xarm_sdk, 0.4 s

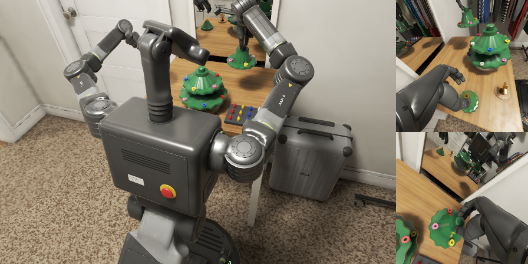R 652 -35 1050, 0 0 -100, 100 10 0, 22, tips 15 28 124, 24 65 125, 6 65 125, -10 42 57, -22 41 52. L 539 341 928, -32 -28 -90, -65 76 0, 44, tips 15 -17 125, 23 -76 125, 6 -76 125, -10 -40 66, -22 -40 59. Base. Camera -377 -325 1596, 63 33 -70, 40 -91 -7
right.set_servo_cartesian([651.9, -35.3, 1049.6, 179.7, 0.0, 95.7])
right.set_gripper_position(191)
right.move_thumb(15.4, 28.5, 124.0)
right.move_index(24.1, 64.9, 125.1)
right.move_middle(5.7, 65.1, 125.4)
right.move_ring(-10.3, 42.4, 57.3)
right.move_little(-21.7, 41.2, 52.3)
left.set_servo_cartesian([538.8, 340.9, 927.9, -179.9, -25.2, -139.7])
left.set_gripper_position(393)
left.move_thumb(14.9, -16.8, 124.5)
left.move_index(23.3, -76.0, 125.0)
left.move_middle(6.0, -76.4, 125.1)
left.move_ring(-10.0, -40.4, 66.1)
left.move_little(-21.5, -39.5, 59.4)
base.move(0.0, 0.0, 0.0)

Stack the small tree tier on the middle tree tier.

right.set_servo_cartesian([585.3, 26.6, 1086.4, 180.0, -0.2, 98.5])
right.set_gripper_position(61)
right.move_thumb(17.3, 54.3, 114.1)
right.move_index(22.1, 51.8, 121.1)
right.move_middle(5.7, 51.1, 119.4)
right.move_ring(-10.6, 42.8, 56.9)
right.move_little(-21.8, 41.3, 51.1)
left.set_servo_cartesian([538.7, 340.8, 927.8, -180.0, -25.2, -139.7])
left.set_gripper_position(394)
left.move_thumb(15.0, -17.0, 124.5)
left.move_index(23.3, -76.1, 124.9)
left.move_middle(6.0, -76.5, 125.0)
left.move_ring(-10.0, -40.4, 66.2)
left.move_little(-20.9, -39.6, 58.8)
base.move(-0.1, 0.0, 0.0)
